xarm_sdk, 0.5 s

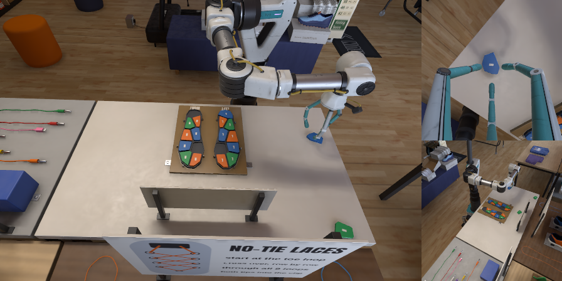R 484 103 43, -1 -1 -100, 3 -100 1, 56, tips 0 -34 200, 30 17 200, -30 17 200. Base. Camera 989 -465 733, -61 16 -78, 23 97 3
arm.set_servo_cartesian([484.0, 102.9, 43.4, 179.4, 0.6, 1.7])
arm.set_gripper_position(271)
arm.move_thumb(0.0, -34.3, 199.7)
arm.move_index(29.6, 17.1, 199.5)
arm.move_middle(-29.6, 17.2, 199.7)
base.move(0.0, 0.0, 0.0)

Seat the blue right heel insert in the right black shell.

arm.set_servo_cartesian([491.4, 114.5, 33.4, 180.0, 0.1, -4.4])
arm.move_index(29.7, 17.0, 199.5)
arm.move_middle(-29.7, 17.2, 199.6)
base.move(0.0, 0.1, 0.0)
